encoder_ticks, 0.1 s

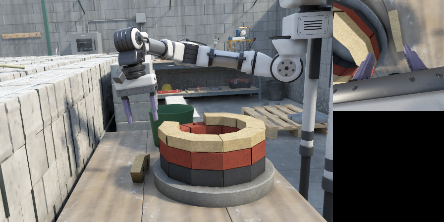R joints 8 99 -82 83 -75 100 -14, 690 318 181, -12 -1 -99, 99 2 -12, 65. Torso joints 605. Base. Camera 455 1151 389, 19 -96 -22, -98 -18 -5
2144,3172,1110,2995,1189,3189,1885,65,605,0,0,2048

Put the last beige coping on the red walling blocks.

2124,3140,1080,2936,1162,3171,1827,60,605,0,0,2048
